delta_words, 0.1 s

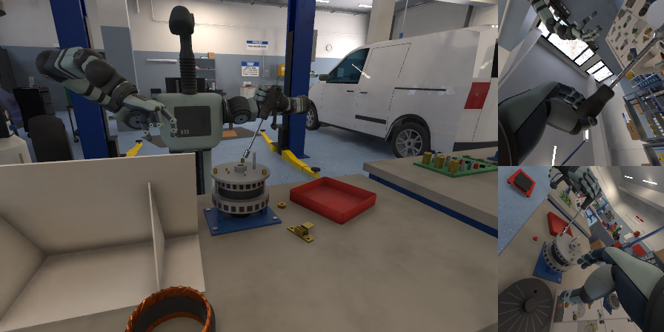R -235 141 660, 21 98 -3, 97 -21 -11, 57, tips 13 5 105, 20 75 106, 5 74 106, -8 34 55. L 61 57 753, 23 1 -97, 89 40 21, 26, tips 14 -19 104, 18 -57 105, 4 -58 105, -10 -57 102. Base. Camera 384, 0 33 95, 100 -1 0

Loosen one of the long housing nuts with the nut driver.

R right 0 tipaway 0 close 1i500500500m500500500r500500499 L left 2 down 4 near 1 tipaway 0 close 15t501467487i499520493m500510497r501506499 B500500500
